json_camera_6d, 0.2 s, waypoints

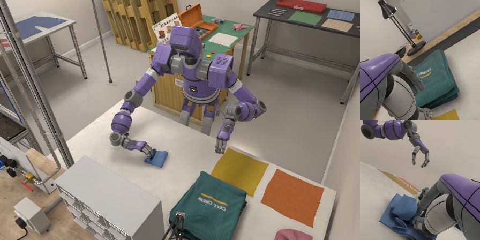R -179 205 1630, 62 70 36, 72 -33 -61, 1, tips 16 42 122, 20 58 125, 4 58 125, -12 53 121. L 212 158 1476, -12 91 40, 38 -33 86, 34, tips 14 -23 124, 21 -72 126, 4 -71 126, -13 -72 122. Base. Camera 2067, -2 -75 -67
{"right": {"position": [-0.179, 0.205, 1.630], "rotation": [0.308, -0.636, 0.707, 0.719, -0.331, -0.611], "gripper": 0.001, "thumb": [0.016, 0.042, 0.122], "index": [0.020, 0.058, 0.125], "middle": [0.004, 0.058, 0.125], "ring": [-0.012, 0.053, 0.121]}, "left": {"position": [0.212, 0.158, 1.476], "rotation": [-0.916, -0.254, 0.312, 0.384, -0.327, 0.863], "gripper": 0.034, "thumb": [0.014, -0.023, 0.124], "index": [0.021, -0.072, 0.126], "middle": [0.004, -0.071, 0.126], "ring": [-0.013, -0.072, 0.122]}, "base": [0.000, 0.000, 0.000]}

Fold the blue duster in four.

{"right": {"position": [-0.182, 0.203, 1.631], "rotation": [0.308, -0.637, 0.707, 0.719, -0.330, -0.611], "gripper": 0.000, "thumb": [0.016, 0.042, 0.122], "index": [0.020, 0.055, 0.124], "middle": [0.004, 0.057, 0.125], "ring": [-0.012, 0.057, 0.121]}, "left": {"position": [0.212, 0.158, 1.476], "rotation": [-0.916, -0.254, 0.312, 0.384, -0.327, 0.863], "gripper": 0.034, "thumb": [0.015, -0.023, 0.124], "index": [0.021, -0.072, 0.126], "middle": [0.004, -0.072, 0.126], "ring": [-0.013, -0.072, 0.122]}, "base": [0.000, 0.000, 0.000]}
